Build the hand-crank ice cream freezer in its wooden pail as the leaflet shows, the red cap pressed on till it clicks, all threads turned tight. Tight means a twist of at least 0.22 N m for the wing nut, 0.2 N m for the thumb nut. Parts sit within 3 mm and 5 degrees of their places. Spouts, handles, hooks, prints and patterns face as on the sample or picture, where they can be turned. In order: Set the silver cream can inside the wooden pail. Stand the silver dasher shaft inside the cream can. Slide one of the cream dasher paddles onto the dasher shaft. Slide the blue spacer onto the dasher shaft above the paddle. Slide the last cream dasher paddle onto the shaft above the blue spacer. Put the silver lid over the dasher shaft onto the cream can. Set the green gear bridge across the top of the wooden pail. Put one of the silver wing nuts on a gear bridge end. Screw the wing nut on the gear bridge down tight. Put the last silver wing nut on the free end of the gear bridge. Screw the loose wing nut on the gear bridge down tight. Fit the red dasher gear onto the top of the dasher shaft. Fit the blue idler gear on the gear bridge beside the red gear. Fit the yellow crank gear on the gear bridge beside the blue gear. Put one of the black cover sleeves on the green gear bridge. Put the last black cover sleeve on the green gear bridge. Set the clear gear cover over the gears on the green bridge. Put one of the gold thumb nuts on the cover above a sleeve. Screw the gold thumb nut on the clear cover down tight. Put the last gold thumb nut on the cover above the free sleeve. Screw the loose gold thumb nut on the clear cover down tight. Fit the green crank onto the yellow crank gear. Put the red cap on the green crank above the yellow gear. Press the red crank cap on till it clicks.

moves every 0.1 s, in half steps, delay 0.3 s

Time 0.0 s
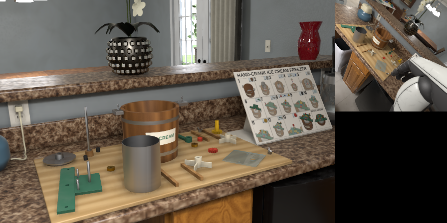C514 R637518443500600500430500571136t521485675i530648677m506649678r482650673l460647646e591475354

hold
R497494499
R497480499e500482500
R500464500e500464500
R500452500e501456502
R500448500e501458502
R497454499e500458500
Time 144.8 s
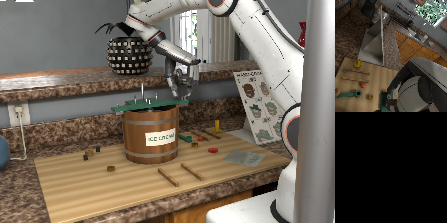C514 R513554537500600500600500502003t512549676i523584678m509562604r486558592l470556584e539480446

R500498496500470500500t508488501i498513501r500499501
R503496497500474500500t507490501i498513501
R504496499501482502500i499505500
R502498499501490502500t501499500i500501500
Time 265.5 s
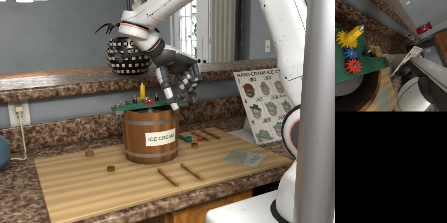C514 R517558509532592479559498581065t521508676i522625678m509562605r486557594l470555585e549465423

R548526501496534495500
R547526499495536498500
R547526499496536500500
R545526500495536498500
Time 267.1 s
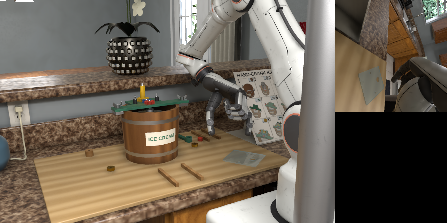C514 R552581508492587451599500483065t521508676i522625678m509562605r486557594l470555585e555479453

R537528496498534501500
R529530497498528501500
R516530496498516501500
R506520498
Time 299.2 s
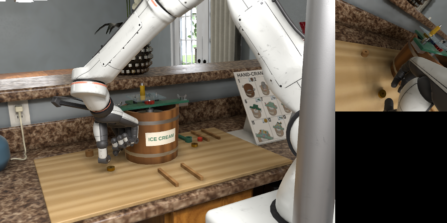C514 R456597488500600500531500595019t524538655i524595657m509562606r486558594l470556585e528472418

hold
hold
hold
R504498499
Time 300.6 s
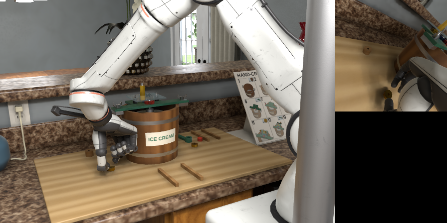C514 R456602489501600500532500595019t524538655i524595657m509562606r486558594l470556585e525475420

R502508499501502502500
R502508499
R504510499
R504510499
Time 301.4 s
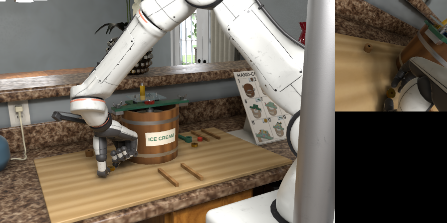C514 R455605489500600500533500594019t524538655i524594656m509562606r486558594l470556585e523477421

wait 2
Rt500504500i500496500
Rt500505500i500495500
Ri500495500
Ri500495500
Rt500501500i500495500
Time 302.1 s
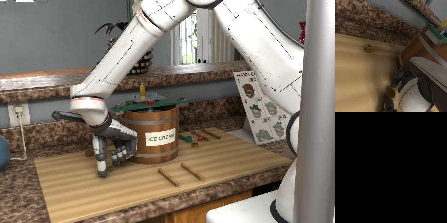C514 R455605489500600500533500594013t524542655i524591657m509562606r486558594l470556585e523477421

Rt500502500i501495500
Rt500503500i501495500
Rt500499500i500499500
R504500499t500502498i500497498m500500498r500500499l500500499
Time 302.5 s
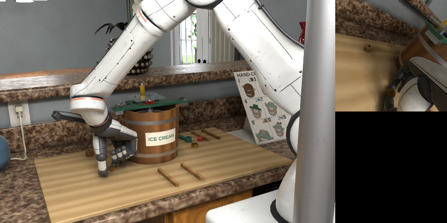C514 R455605489500600500533500594009t524544655i525587657m509562606r486558594l470556585e523476421

R504502499t501505497i501495497m500499495r500500496l500500496
Rt501507497i501494497l501500496
Rm500500495r500500496l501501496
R502500499t501507498i501493498m500500495r500500496l501501496
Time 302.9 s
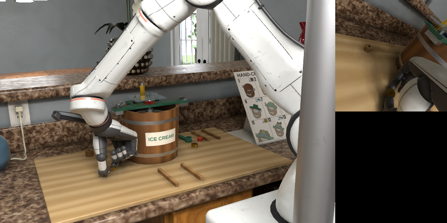C514 R455605489500600500533500594008t524544654i525585656m509562604r486558592l470556583e523477421

Rr500500496
Rm500500496r499501496l500501497
Rm500500496r499501496l500501497
hold
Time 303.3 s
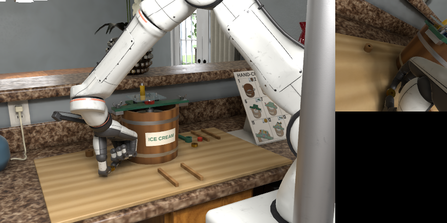C514 R455605489500600500533500594007t525545654i525584656m509562597r486557586l470557578e523477421

Rm500500496r500501496l500501497
hold
Rm500501497l500501497
Rm500502498r500502498
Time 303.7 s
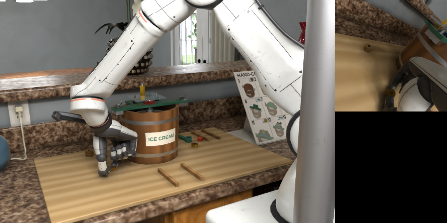C514 R455605489500600500533500594007t525545654i525584656m509562593r486558583l469558575e523477421

R502494499
R502486499
R501472497500496500500
R501452491502490499500
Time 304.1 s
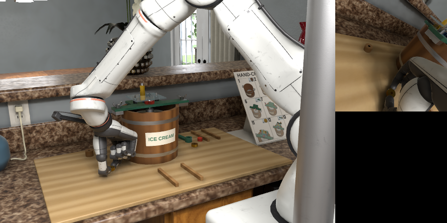C514 R455605489500600500533500594008t525545654i525584657m509564590r486560580l469559572e523476421

R498438484506484498500
R496438478507474497500
R494444474507466497500
R498446477508464499500
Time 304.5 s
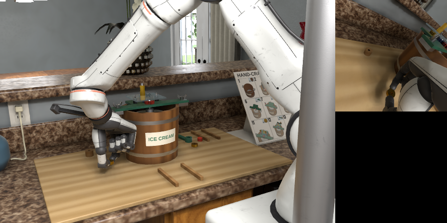C514 R455596488500600502526498596008t525545654i525584657m509564589r486560580l469559572e528472418

R498444479506464500500
R501444485506466500500
R503444492507466502500
R506444500505464502500
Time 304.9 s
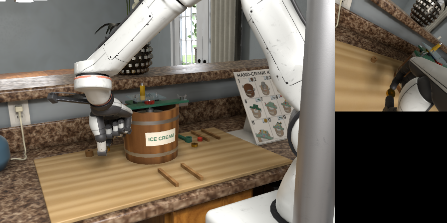C514 R453584483501600508499492600008t525545654i525584657m509564589r486560580l469559572e539465412

R511444506501464502500
R511446513501464502500
R513448517501464502500
R514452520500464500500
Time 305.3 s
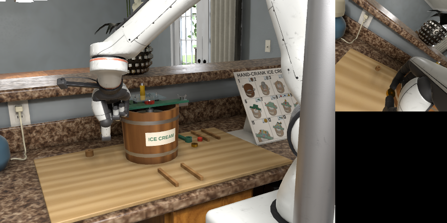C514 R454572483497599512472488595008t525545654i525584657m509564589r486560580l469559572e552460408

R515456522498466501500
R514462525499472503500
R513468523499474503500
R512474521498476501500
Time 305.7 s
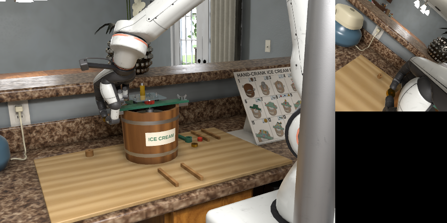C514 R456561487494599510445488583008t525545654i525584657m509564589r486560580l469559572e562458405

R512476521500478500500
R512480521500478500500
R513480523497478499500
R514482525497476499500
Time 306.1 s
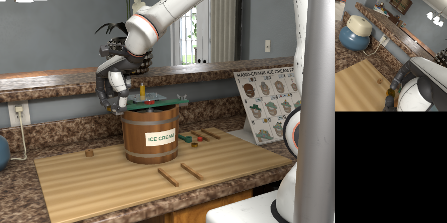C514 R458556492492599509433488573008t525545654i525584657m509564589r486560580l469559572e565458405

R513480527498474501500
R513482527499474498500
R515480533499472498500
R517482538497468499500
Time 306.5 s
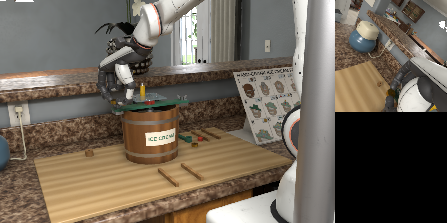C514 R461552497492599506421490560008t525545654i525584657m509564589r486560580l469559572e564458407

R519482544497464499500
R520486546499464496500
R520488546498464494500
R521492548498464494500
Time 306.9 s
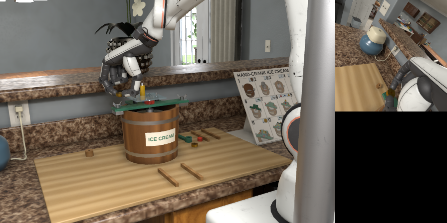C514 R464548507493600503407492536008t525545654i525584657m509564589r486560580l469559572e561460415

R521494548498464494500
R521494550500464494500
R521496548500466496500
R521502543500468496500
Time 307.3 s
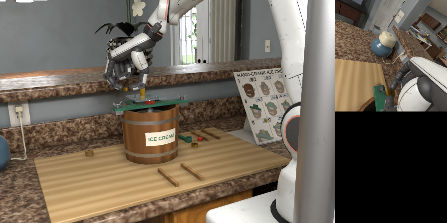C514 R468546516496600500401496512008t525545654i525584657m509564589r486560580l469559572e555465429

R515512528499478496500
R507520512499490498500
R503514503499496498500
hold
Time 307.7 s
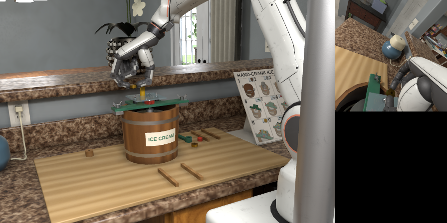C514 R472547525499600500401499489008t525545654i525584657m509564589r486560580l469559572e551472442

hold
hold
R503500497501500502500
R503504497501496504500
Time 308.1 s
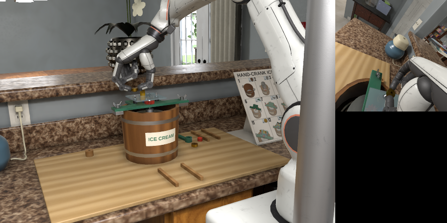C514 R472549526500600499401500488008t525545654i525584657m509564589r486560580l469559572e550473443

R503508497501494504500
R503510497501494502500
R502510499499496503500i501493496r499501499
R502510499
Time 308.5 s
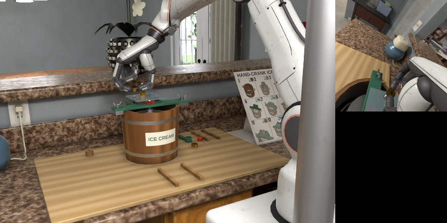C514 R472551525498600500401498485008t525545654i525584657m509564589r486560580l469559572e551473443

R502510499500500500500
R501508497
R501506497
hold
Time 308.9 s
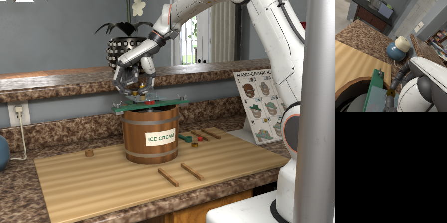C514 R472554525497600500401497483008t525545654i525584656m509564589r485561579l469559572e550474444

hold
Rt500505499i501494498
Rt500502499i500498499
Rt500499500i500501500
Rt500499500
Rt500498500i500502500
Rt500498500i500502500
Rt500498500
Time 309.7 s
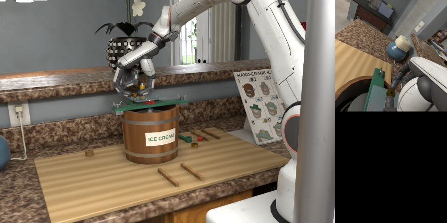C514 R472554525498600500401497483011t525543654i525586656m509564589r485561579l469559572e550474444

hold
Rt500501500i499503500m500498507r500498506l501498505
Rm500497510r501498505l500498504
Rm500498511r501497510l500497508
Ri500501500m499500508r500499506l500499504
Rr499500505
Rr499500503l501500502
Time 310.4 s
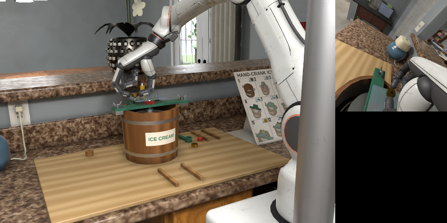C514 R472554525497600500401497483012t525542654i525590656m509561598r486559584l469557576e550474444

R504496499l501500502
Rr500499502l501500502
Rl501500502
R500498500m500501502r500500501
